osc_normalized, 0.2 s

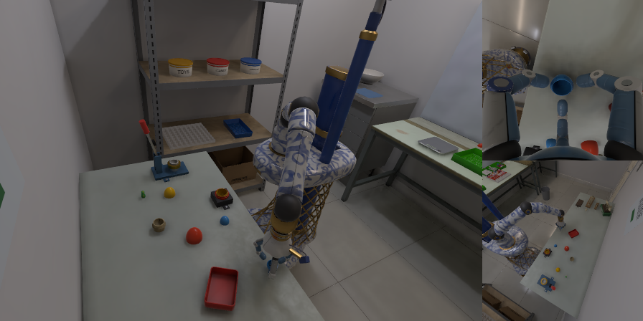R 421 464 797, 0 0 -100, 99 -13 0, 46, tips 0 -31 132, 27 15 133, -27 15 133. Base. Camera 808 829 1527, -43 -71 -56, -88 46 11

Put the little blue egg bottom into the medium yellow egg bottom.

[0.000, 0.000, 0.000, 0.000, 0.000, 0.000, 0.43, 0.000, 0.012, 0.000, -0.023, -0.007, 0.001, 0.020, -0.008, -0.004, 0.000, 0.000, 0.000]
